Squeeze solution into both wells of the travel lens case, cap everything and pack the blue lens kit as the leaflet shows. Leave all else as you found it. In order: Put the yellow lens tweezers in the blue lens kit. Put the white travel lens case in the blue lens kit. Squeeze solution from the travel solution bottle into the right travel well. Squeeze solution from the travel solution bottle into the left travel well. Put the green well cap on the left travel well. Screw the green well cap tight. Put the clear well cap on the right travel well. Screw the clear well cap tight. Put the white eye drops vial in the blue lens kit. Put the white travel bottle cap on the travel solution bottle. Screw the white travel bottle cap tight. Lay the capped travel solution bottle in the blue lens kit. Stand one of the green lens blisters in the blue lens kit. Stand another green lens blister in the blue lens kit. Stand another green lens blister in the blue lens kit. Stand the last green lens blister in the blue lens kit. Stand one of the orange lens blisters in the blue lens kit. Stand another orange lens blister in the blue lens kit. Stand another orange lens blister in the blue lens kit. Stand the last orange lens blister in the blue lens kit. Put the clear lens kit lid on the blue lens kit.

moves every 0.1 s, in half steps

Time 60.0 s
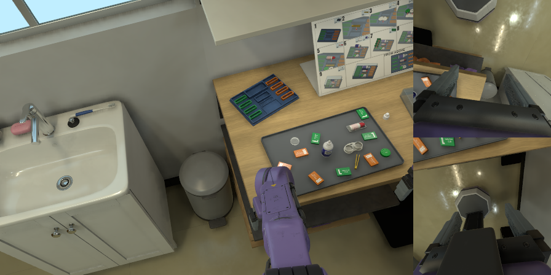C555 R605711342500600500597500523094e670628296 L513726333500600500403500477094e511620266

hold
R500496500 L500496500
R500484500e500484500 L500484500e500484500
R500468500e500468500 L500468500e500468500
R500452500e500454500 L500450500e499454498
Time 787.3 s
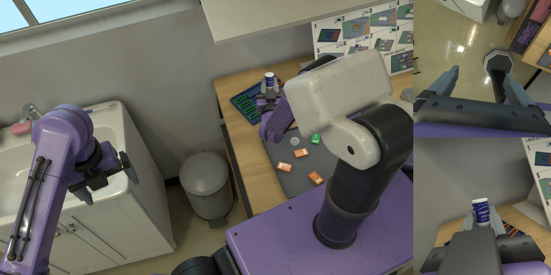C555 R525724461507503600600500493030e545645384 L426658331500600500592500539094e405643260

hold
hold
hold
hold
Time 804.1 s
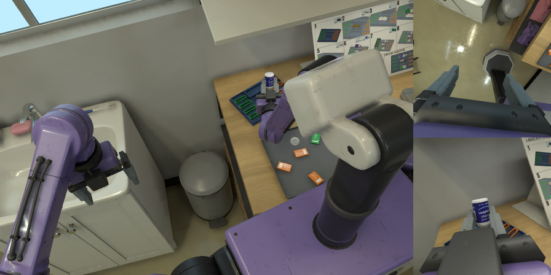C555 R525724461507503600600500493030e545645384 L426658331500600500592500539094e405643260

hold
hold
hold
hold
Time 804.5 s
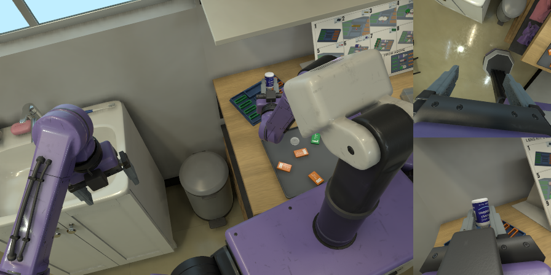C555 R525724461507503600600500493030e545645384 L426658331500600500592500539094e405643260

hold
hold
hold
hold
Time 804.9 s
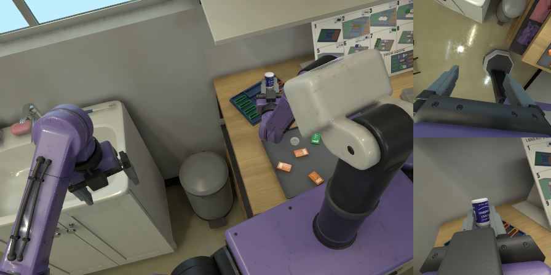C555 R525724461507503600600500493030e545645384 L426658331500600500592500539094e405643260

hold
hold
hold
hold
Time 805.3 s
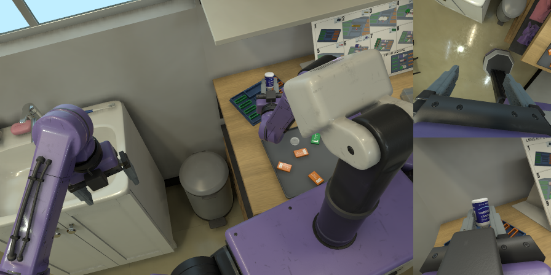C555 R525724461507503600600500493030e545645384 L426658331500600500592500539094e405643260

hold
hold
hold
hold
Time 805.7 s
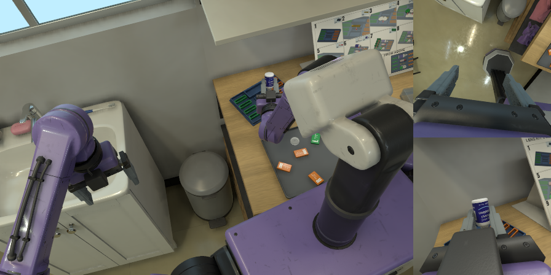C555 R525724461507503600600500493030e545645384 L426658331500600500592500539094e405643260

hold
hold
hold
hold
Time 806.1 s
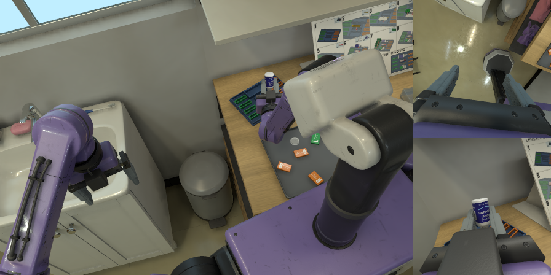C555 R525724461507503600600500493030e545645384 L426658331500600500592500539094e405643260

hold
hold
hold
hold
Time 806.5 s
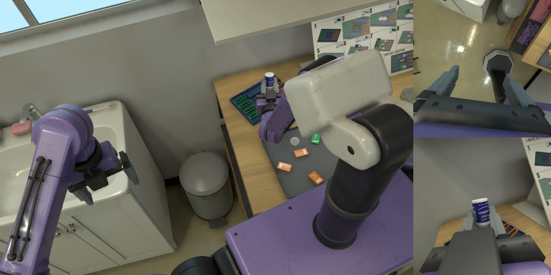C555 R525724461507503600600500493030e545645384 L426658331500600500592500539094e405643260

hold
hold
hold
hold
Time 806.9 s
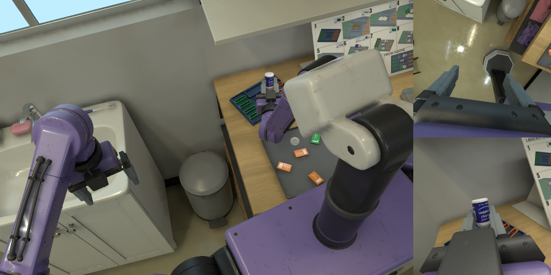C555 R525724461507503600600500493030e545645384 L426658331500600500592500539094e405643260

hold
hold
hold
hold
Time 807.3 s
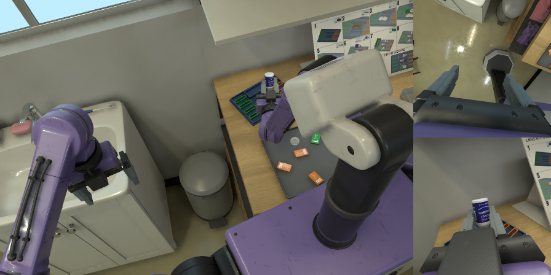C555 R525724461507503600600500493030e545645384 L426658331500600500592500539094e405643260

hold
hold
hold
hold
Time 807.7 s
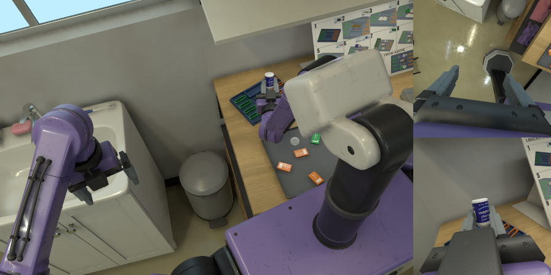C555 R525724461507503600600500493030e545645384 L426658331500600500592500539094e405643260

hold
hold
hold
hold
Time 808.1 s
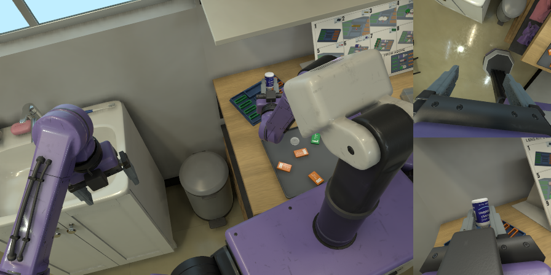C555 R525724461507503600600500493030e545645384 L426658331500600500592500539094e405643260

hold
hold
hold
hold
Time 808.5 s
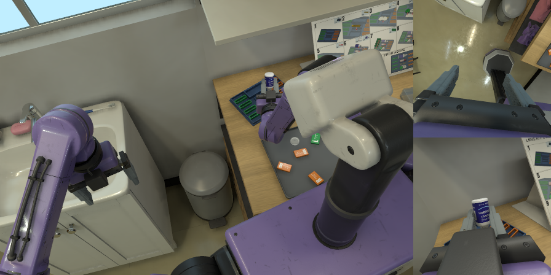C555 R525724461507503600600500493030e545645384 L426658331500600500592500539094e405643260

hold
hold
hold
hold
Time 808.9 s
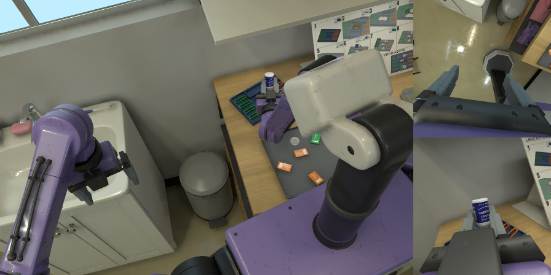C555 R525724461507503600600500493030e545645384 L426658331500600500592500539094e405643260

hold
hold
hold
hold
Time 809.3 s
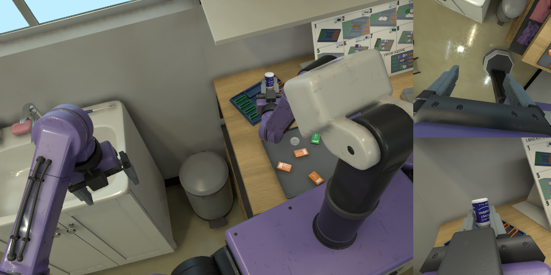C555 R525724461507503600600500493030e545645384 L426658331500600500592500539094e405643260

hold
hold
hold
hold
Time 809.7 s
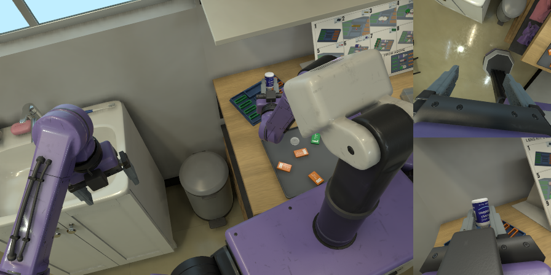C555 R525724461507503600600500493030e545645384 L426658331500600500592500539094e405643260

hold
hold
hold
hold
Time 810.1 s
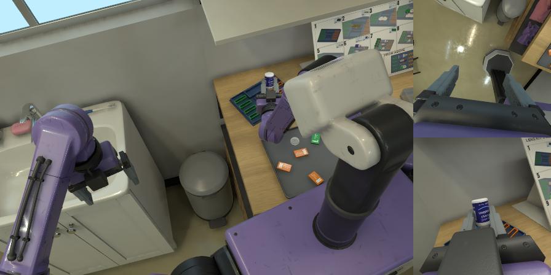C555 R525724461507503600600500493030e545645384 L426658331500600500592500539094e405643260

hold
hold
hold
hold
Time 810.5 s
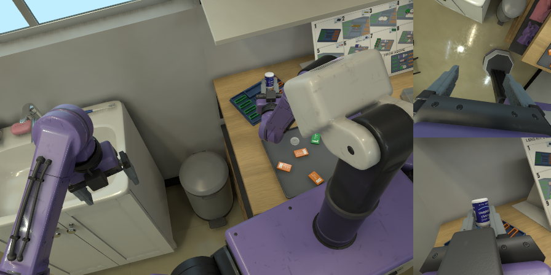C555 R525724461507503600600500493030e545645384 L426658331500600500592500539094e405643260

hold
hold
hold
hold
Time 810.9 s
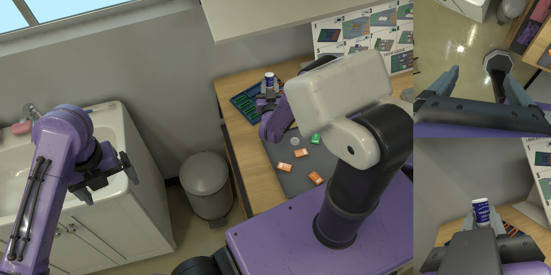C555 R525724461507503600600500493030e545645384 L426658331500600500592500539094e405643260

hold
hold
hold
hold
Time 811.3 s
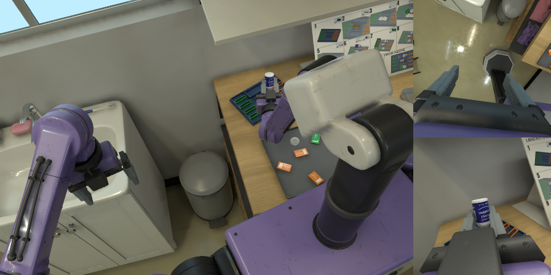C555 R525724461507503600600500493030e545645384 L426658331500600500592500539094e405643260

hold
hold
hold
hold
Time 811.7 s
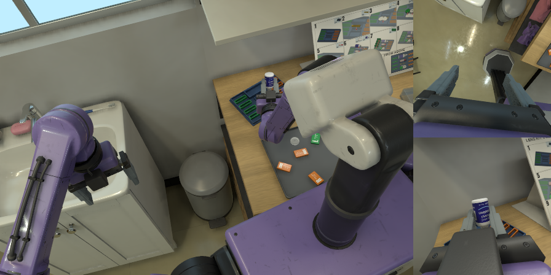C555 R525724461507503600600500493030e545645384 L426658331500600500592500539094e405643260

hold
hold
hold
hold
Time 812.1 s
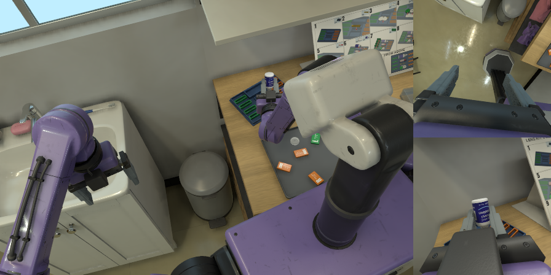C555 R525724461507503600600500493030e545645384 L426658331500600500592500539094e405643260

hold
hold
hold
hold
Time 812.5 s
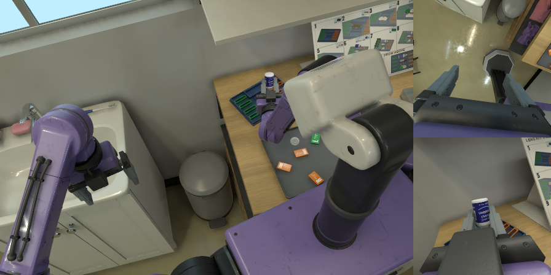C555 R525724461507503600600500493030e545645384 L426658331500600500592500539094e405643260

hold
hold
hold
hold
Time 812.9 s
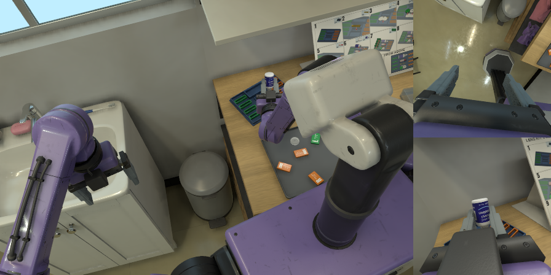C555 R525724461507503600600500493030e545645384 L426658331500600500592500539094e405643260

hold
hold
hold
hold
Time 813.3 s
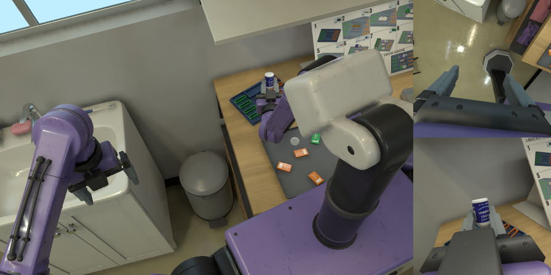C555 R525724461507503600600500493030e545645384 L426658331500600500592500539094e405643260

hold
hold
hold
hold
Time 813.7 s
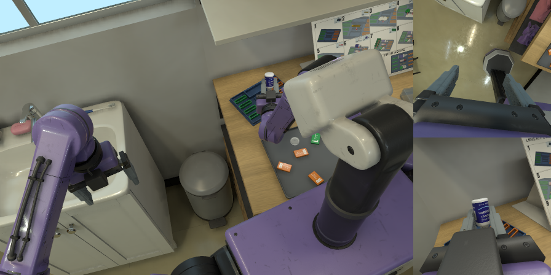C555 R525724461507503600600500493030e545645384 L426658331500600500592500539094e405643260

hold
hold
hold
hold
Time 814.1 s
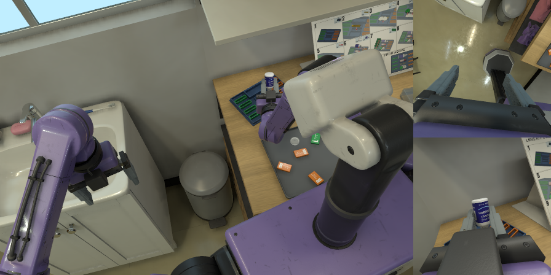C555 R525724461507503600600500493030e545645384 L426658331500600500592500539094e405643260

hold
hold
hold
hold
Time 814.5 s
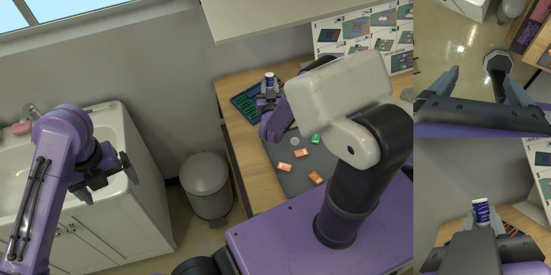C555 R525724461507503600600500493030e545645384 L426658331500600500592500539094e405643260

hold
hold
hold
hold
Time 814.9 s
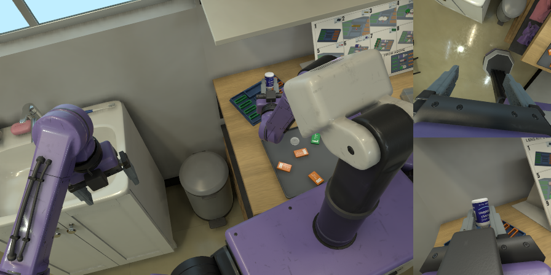C555 R525724461507503600600500493030e545645384 L426658331500600500592500539094e405643260

hold
hold
hold
hold
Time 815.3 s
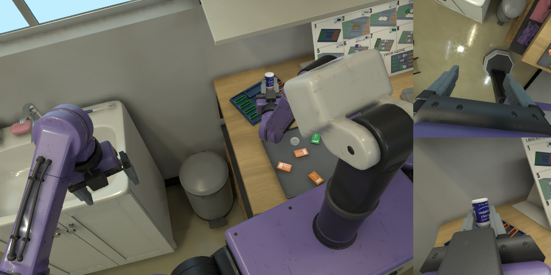C555 R525724461507503600600500493030e545645384 L426658331500600500592500539094e405643260

hold
hold
hold
hold
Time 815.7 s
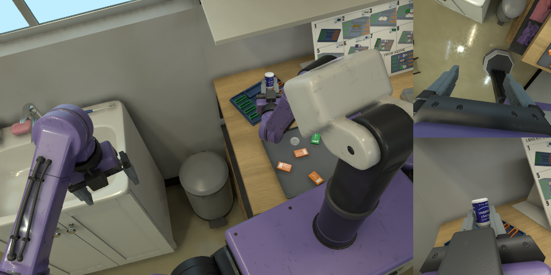C555 R525724461507503600600500493030e545645384 L426658331500600500592500539094e405643260

hold
hold
hold
hold
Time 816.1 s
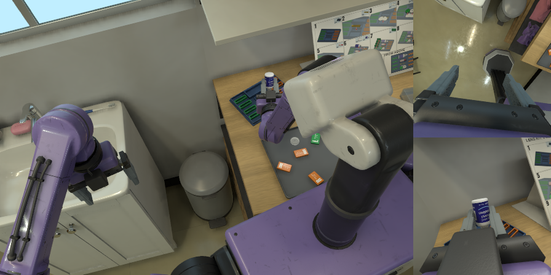C555 R525724461507503600600500493030e545645384 L426658331500600500592500539094e405643260

hold
hold
hold
hold
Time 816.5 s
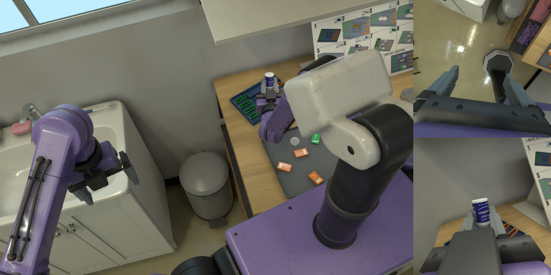C555 R525724461507503600600500493030e545645384 L426658331500600500592500539094e405643260

hold
hold
hold
hold
